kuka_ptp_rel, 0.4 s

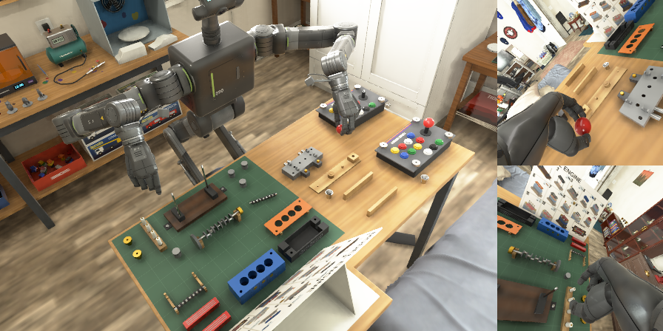R joints 111 101 -76 125 79 -86 40, 371 -460 992, 0 0 -100, 95 -30 0, 19, tips 14 23 124, 15 71 126, 6 43 74, -10 41 66, -22 39 60. L joints 92 56 -76 117 66 -71 44, 507 182 899, 0 0 -100, -94 34 0, 28, tips 15 -25 124, 24 -68 125, 6 -68 125, -10 -43 56, -22 -41 51. Torso joints 194. Base. Camera 1123 -638 1735, -59 39 -70, 63 77 -10

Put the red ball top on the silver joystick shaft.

R: GRIP(18.7)
L: PTP_REL {A1 -0.72, A2 11.62, A3 2.47, A4 6.30, A5 -0.86, A6 -3.77, A7 7.09}
L: GRIP(13.0)
